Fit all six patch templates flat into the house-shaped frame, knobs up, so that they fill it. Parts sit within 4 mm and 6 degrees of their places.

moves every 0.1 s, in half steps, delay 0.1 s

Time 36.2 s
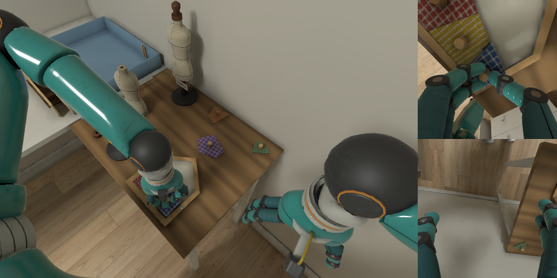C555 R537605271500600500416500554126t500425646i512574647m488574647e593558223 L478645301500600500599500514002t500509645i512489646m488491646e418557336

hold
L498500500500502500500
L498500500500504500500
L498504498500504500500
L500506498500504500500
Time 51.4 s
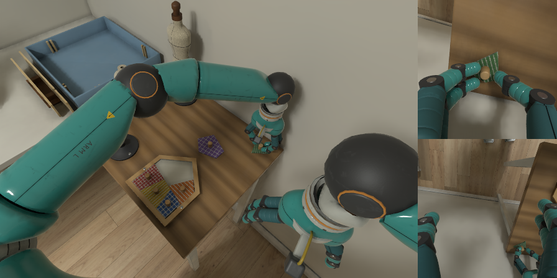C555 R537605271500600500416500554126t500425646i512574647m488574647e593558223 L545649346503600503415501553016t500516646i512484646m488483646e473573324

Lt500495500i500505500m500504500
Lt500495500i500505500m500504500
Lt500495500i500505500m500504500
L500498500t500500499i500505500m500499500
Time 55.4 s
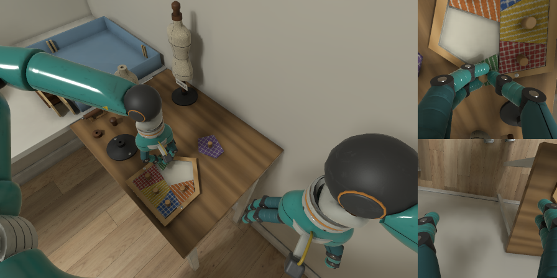C555 R537605271500600500416500554126t500425646i512574647m488574647e593558223 L470643329499600505412501452000t500508645i512494646m488487647e398570336

L500508500500500500500
Lm500510496
L500500500
hold
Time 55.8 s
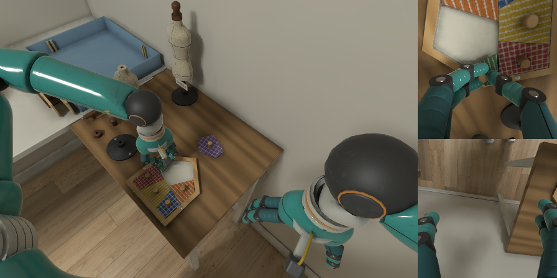C555 R537605271500600500416500554126t500425646i512574647m488574647e593558223 L470645329498600505412501453001t500508645i512493646m488487647e398571336

hold
L502502498500502500500
L502506498500504500500
L502512498500504500500
L502516498500504500500
L500514498
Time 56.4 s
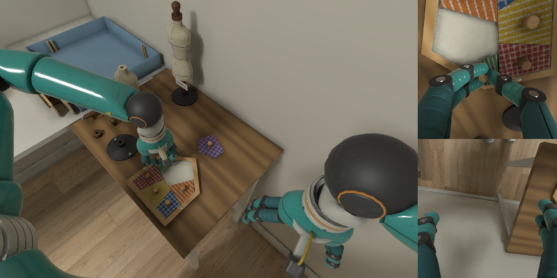C555 R537605271500600500416500554126t500425646i512574647m488574647e593558223 L471646329498600505411501455001t500508645i512493646m488487647e399571337

L498510500
L496506500
L496504502
L494502503
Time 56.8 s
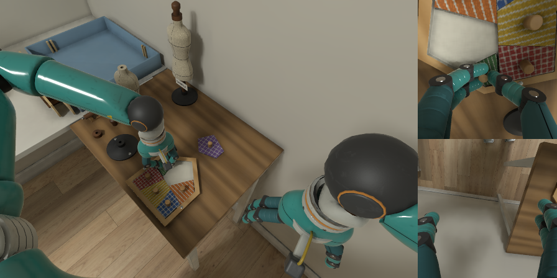C555 R537605271500600500416500554126t500425646i512574647m488574647e593558223 L470649329498600505410501456001t500508646i512493646m488487647e399572337

L494502503
L496502500
hold
Lt500494497
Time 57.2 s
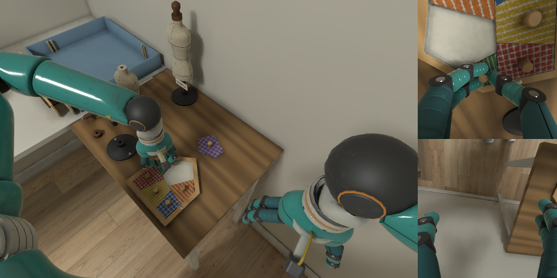C555 R537605271500600500416500554126t500425646i512574647m488574647e593558223 L469649329499600505410501456001t500508646i512493646m488487646e398573337

Lt500493497i500501500m500511496
Lt500494498m500509497
Lt500498499m500503499
L500504500t500501500i500499500m500499500
Lt500503500i500497500m500498500
L500502500t500504500i500496500m500497500
L500492500t500505500i500494500m500496500
L500482500t500511500i500487501m500489500
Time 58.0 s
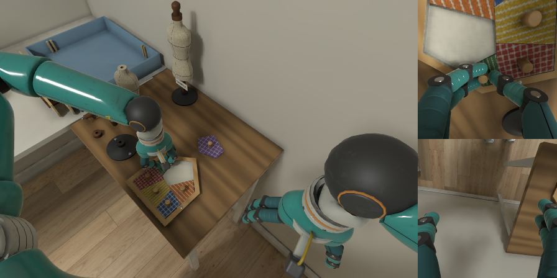C555 R537605271500600500416500554126t500425646i512574647m488574647e593559223 L469649329498600505410501456006t500511646i512491646m488484647e398573337

L502468502500498500500t500510500i500488501m500491500
L504460504500494500500i500492501m500496500
L513468509500480498500i500497500m500502500
L526482513498462498500m500504500e523490505
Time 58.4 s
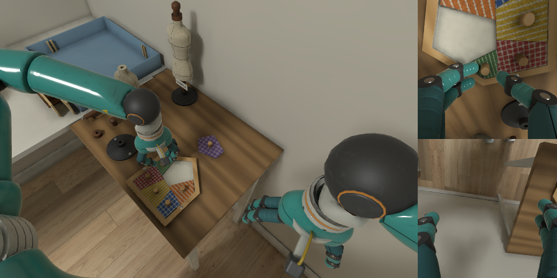C555 R537605271500600500416500554126t500425646i512574647m488574647e593558223 L470643329498600505411501454026t500521646i512479647m488475647e397571336

L543492519498440498500e542490511
L556498528498420498500e560498515
L562500533498408498500e564500515
L566500535500402498500
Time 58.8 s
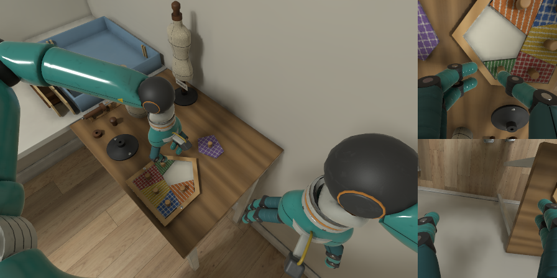C555 R537605271500600500416500554126t500425646i512574647m488574647e593558223 L478641334498600503439501421026t500522646i512479646m488479647e406569338

L568500534500398498500
L568500534500396498500
L566500535500400496500e563500503
L560500533500406496500e558496499
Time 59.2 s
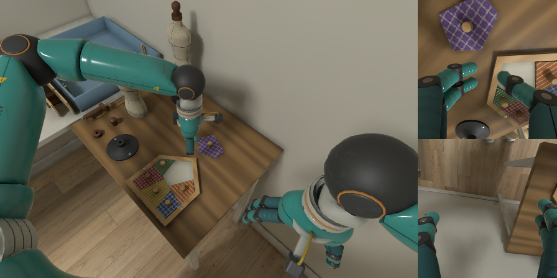C555 R537605271500600500416500554126t500425646i512574647m488574647e593558223 L493641341497600500511500401026t500522646i512479646m488479647e420570341

L552500528502422498500
L539504520502440498500
L523508511502462498500
L511510507502480498500
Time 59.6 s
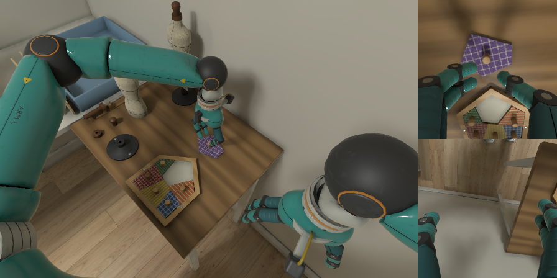C555 R537605271500600500416500554126t500425646i512574647m488574647e593558223 L505641347499600499565500424026t500522646i512479646m488479647e431570340

L504508504
hold
L500502500
hold
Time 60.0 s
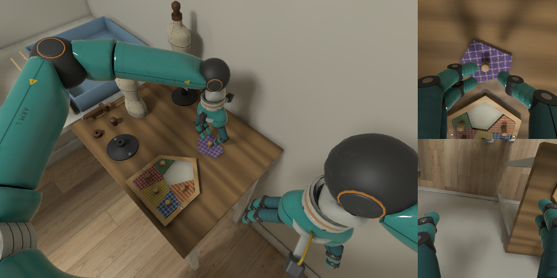C555 R537605271500600500416500554126t500425646i512574647m488574647e593558223 L507642348500600500571500430026t500522646i512479646m488479647e433571340

hold
hold
L500506498
L500514498t500495500i500504500m500505500
L500526500i500505500
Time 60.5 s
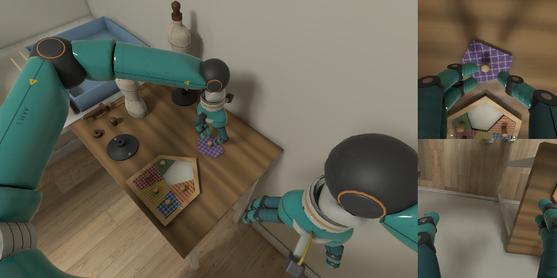C555 R537605271500600500416500554126t500425646i512574647m488574647e593558223 L506643348500600500571500430026t500522646i512479646m488479647e432571340

L500532500t500495500m500506500
L500528500t500495500i500505500m500506500
L500518500t500495500i500505500m500506500
L500510500t500495500i500505500m500506500
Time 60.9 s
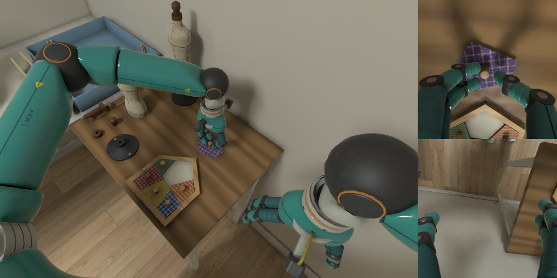C555 R537605271500600500416500554126t500425646i512574647m488574647e593558223 L506649348500600500571500430014t500516646i512484647m488485647e433574341

Lt500495500i500505500m500506500
Lt500495500i500505500m500506500
Lt500499500i500501500m500502500
L500498500t500496498i500502499m500503498
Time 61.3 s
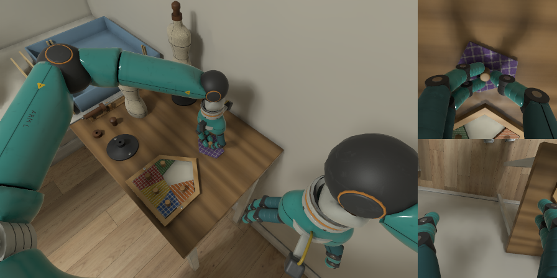C555 R537605271500600500416500554126t500425646i512574647m488574647e593558223 L506650348500600500571500430004t500511646i512489647m488491648e433575341

L500490500t500493496i500505497m500505496
L500480500t500491496i500507497m500507497
L500464498
L498454496500504500500i500507497
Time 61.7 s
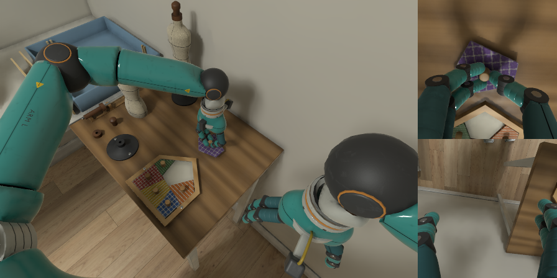C555 R537605271500600500416500554126t500425646i512574647m488574647e593558223 L506648348500600500571500430002t500510645i512489646m488493646e433574341

L491460493500518500500m500505498
L484474486500534500500e479480496
L475488475500552500500
L466496466500570500500
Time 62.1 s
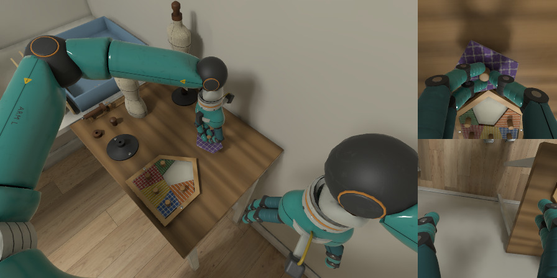C555 R537605271500600500416500554126t500425646i512574647m488574647e593558223 L505641346500600500564500423001t500510645i512489646m488493646e430570340

L457500459500586500500
L453500455500594500500
L452500453500598502500e455496497
L454500453500598502500e461492494
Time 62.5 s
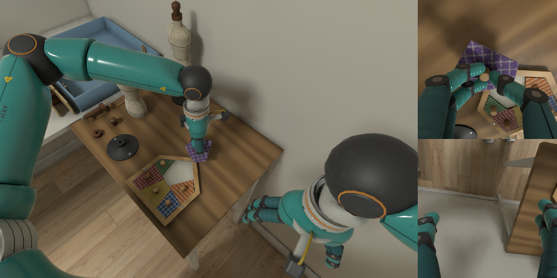C555 R537605271500600500416500554126t500425646i512574647m488574647e593558223 L495640337500600500504500400001t500510645i512489646m488493646e421570340

L456500455500594500500
L459500458500586500500
L466504468500570502500
L475510477498552502500
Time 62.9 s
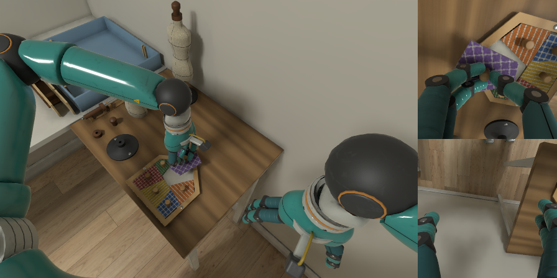C555 R537605271500600500416500554126t500425646i512574647m488574647e593559223 L487640328501600500444501417001t500510645i512489646m488493646e412569339

L484520486498532502500
L491526493500516500500
L498522496500506500500
L500516498
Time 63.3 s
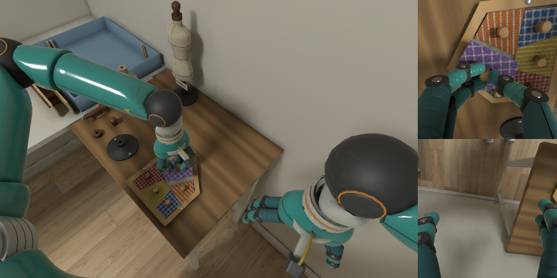C555 R537605271500600500416500554126t500425646i512574647m488574647e593559223 L482643324500600500419500441001t500510645i512489646m488493646e409571339

hold
hold
hold
L500500502500498500500
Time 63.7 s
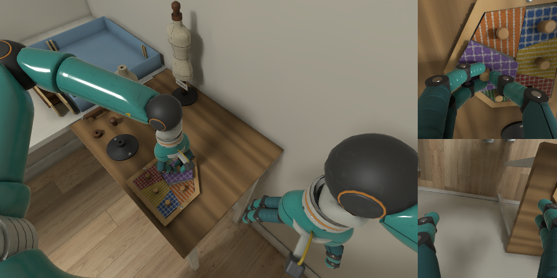C555 R537605271500600500416500554126t500425646i512574647m488574647e593559223 L482646324500600500419500442001t500510645i512489646m488493646e409572340

L500500502500496500500
L498502502500494500500
L498506502500494500500i500508497m500503499
L500510502
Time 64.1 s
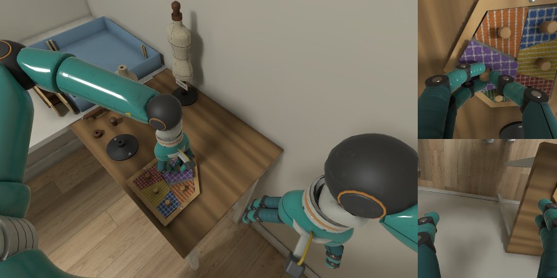C555 R537605271500600500416500554126t500425646i512574647m488574647e593559223 L481646324500600500420500439001t500510645i512489646m488493646e409573340

L500512500e504496500
L500512500e504496500
L500510500e498506502
L500508500e500506502
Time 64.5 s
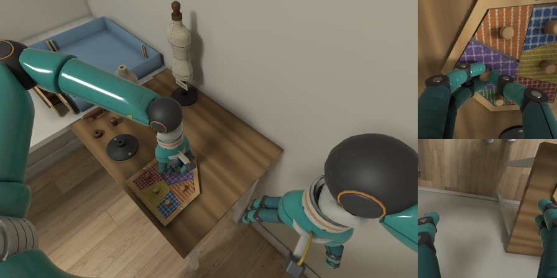C555 R537605271500600500416500554126t500425646i512574647m488574647e593559223 L481648324500600500421500439001t500510645i512489646m488493646e410572340

hold
L500502500
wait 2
L500502500t500496498i500504498m500502499
Lt500501500i500501500m500501500
Lt500502500i500498500m500498500
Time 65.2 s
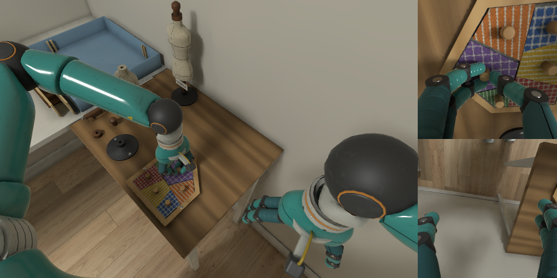C555 R537605271500600500416500554126t500425646i512574647m488574647e593558223 L481649324500600500421500439001t500510645i512489646m488493646e410573340

Lt500503500i500497500m500497500
L500494498t500503500i500496500m500495500
L500480498t500507500i500492500m500488500
L498460500t500508500i500491500m500488500
L494444503t500503500i500497500m500494500
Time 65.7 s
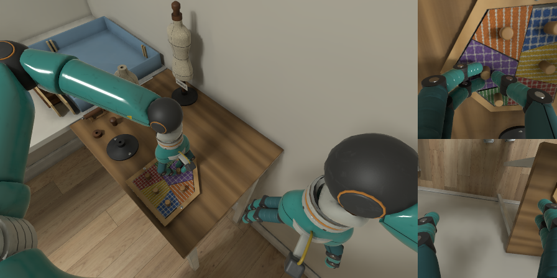C555 R537605271500600500416500554126t500425646i512574647m488574647e593558223 L481647324500600500421500439011t500515645i512484646m488488646e409573340

L483428510500496500500t500509500i500492500m500491500
L466420518500490500500t500516500i500486500m500485500
L443428531500484500500t500523500i500479500m500478500e432474472
L426442539500480500500t500517500e419482465
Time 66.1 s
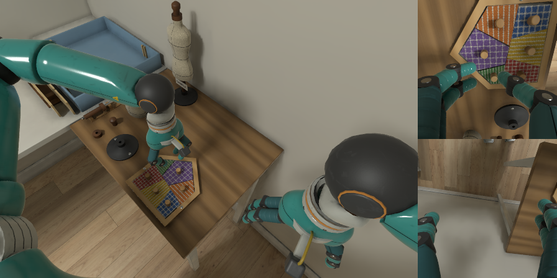C555 R537605271500600500416500554126t500425646i512574647m488574647e593558223 L478633326500600500423500436033t500526646i512475646m488476646e403567337

L422464539500480500500e423496465
L430480536500482502500e434500467
L449492526500486502500
L470498516500492500500
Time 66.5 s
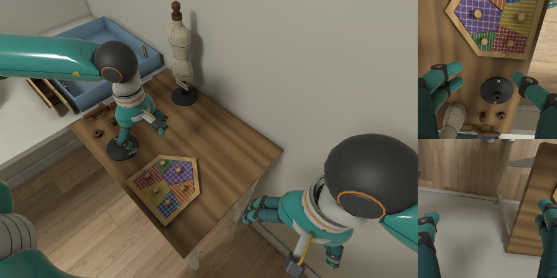C555 R537605271500600500416500554126t500425646i512574647m488574647e593558223 L462624335500600500433500426066t500542646i512459646m488459646e386565329

L485502508500496502500
hold
hold
hold
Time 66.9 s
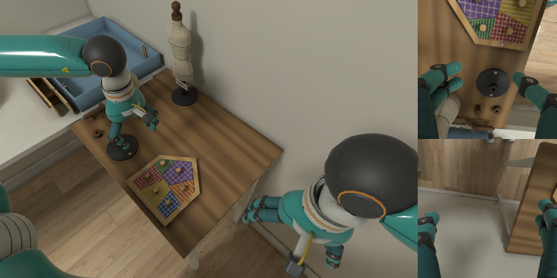C555 R537605271500600500416500554126t500425646i512574647m488574647e593558223 L457623337500600500436500423066t500542646i512459646m488459646e383566327

hold
hold
hold
hold
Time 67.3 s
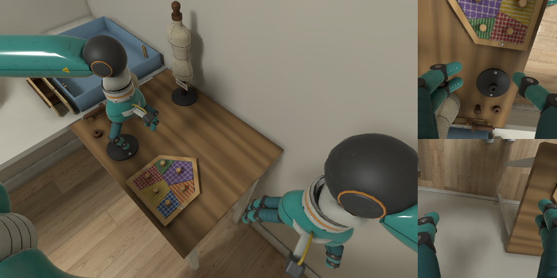C555 R537605271500600500416500554126t500425646i512574647m488574647e593558223 L458623337500600500436500423066t500542646i512459646m488459646e383566327

hold
hold
hold
hold
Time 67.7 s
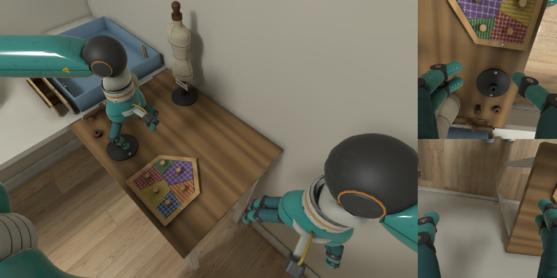C555 R537605271500600500416500554126t500425646i512574647m488574647e593558223 L458623337500600500436500423066t500542646i512459646m488459646e383566327

done
